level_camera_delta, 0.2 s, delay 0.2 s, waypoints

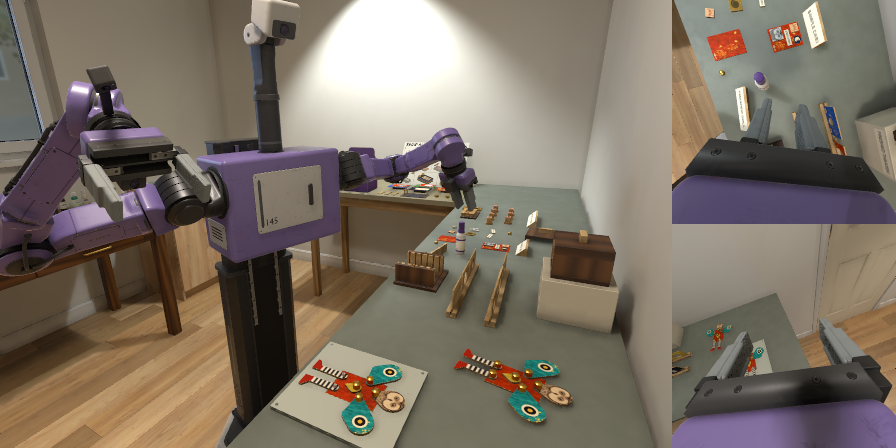R -214 89 429, 64 48 -59, -68 1 -73, 94. L 386 282 1077, 38 89 24, 55 -1 -83, 35. Base. Camera 472, -1 29 96, 100 4 0

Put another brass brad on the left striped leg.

R499500500 L482540613504465497500 B501500501
